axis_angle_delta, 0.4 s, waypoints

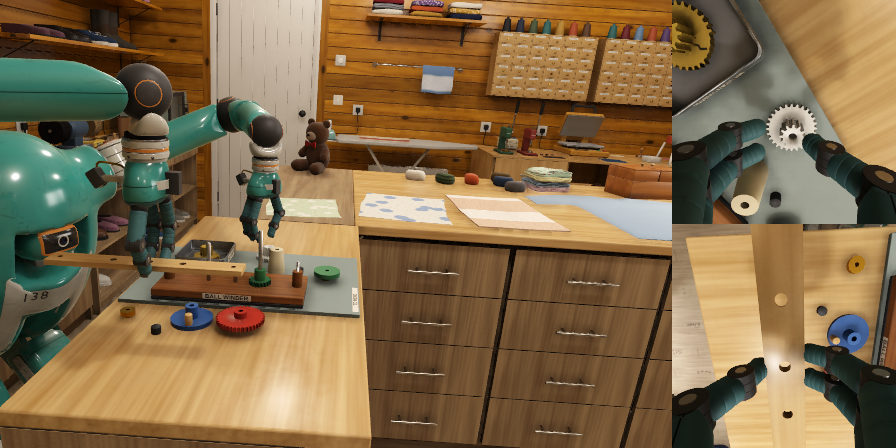R 528 -148 1035, 0 0 -100, -34 94 0, 25, tips 0 -20 145, 12 21 146, -12 21 146. L 474 278 951, 0 0 -100, 27 96 0, 30, tips 0 24 146, 12 -23 147, -12 -23 147. Base. Camera 998 -664 1298, -33 90 -28, 93 36 6

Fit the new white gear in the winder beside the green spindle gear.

right position: 0.0 0.0 0.0; gripper: 1.0; thumb: 0.0 4.1 -2.4; index: 0.0 -3.7 -2.1; middle: 0.0 -3.7 -2.0
left position: 1.2 0.9 -0.2; rotation: 0.53 -0.84 0.08 0.4; gripper: 3.0; thumb: 0.0 0.0 -0.1; index: 0.0 0.0 -0.1; middle: 0.0 0.0 0.0
base: 0.0 0.0 0.0
